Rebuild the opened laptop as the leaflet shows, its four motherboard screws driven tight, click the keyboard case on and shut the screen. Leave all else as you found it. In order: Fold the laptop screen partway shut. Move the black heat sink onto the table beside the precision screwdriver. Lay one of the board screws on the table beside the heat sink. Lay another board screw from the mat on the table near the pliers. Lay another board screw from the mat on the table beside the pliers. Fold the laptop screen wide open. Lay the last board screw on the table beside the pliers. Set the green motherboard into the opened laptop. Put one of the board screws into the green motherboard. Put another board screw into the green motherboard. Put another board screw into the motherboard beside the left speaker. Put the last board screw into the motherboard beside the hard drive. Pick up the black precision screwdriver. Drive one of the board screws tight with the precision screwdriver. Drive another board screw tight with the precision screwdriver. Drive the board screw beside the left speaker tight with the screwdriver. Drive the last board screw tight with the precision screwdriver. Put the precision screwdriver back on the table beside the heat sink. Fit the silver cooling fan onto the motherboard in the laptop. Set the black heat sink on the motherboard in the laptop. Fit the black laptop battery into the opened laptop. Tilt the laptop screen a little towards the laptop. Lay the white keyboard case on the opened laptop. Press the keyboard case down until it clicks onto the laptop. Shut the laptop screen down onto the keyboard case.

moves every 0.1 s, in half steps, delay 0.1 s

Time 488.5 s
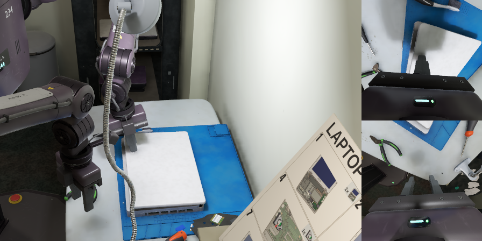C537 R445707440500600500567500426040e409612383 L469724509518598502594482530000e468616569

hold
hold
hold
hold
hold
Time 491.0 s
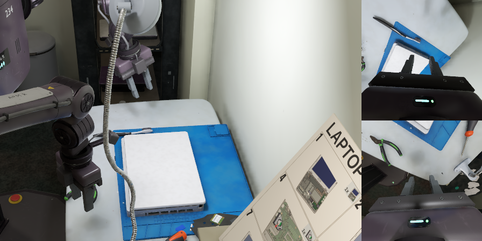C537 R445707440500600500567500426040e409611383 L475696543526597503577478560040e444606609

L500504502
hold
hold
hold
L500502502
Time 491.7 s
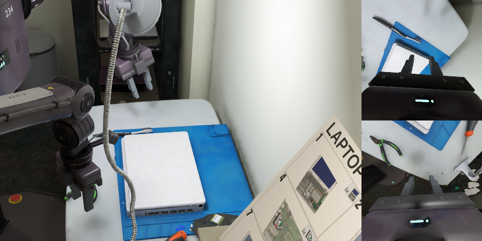C537 R445707440500600500567500426040e409611383 L475696543526597503577478560040e444606609

done
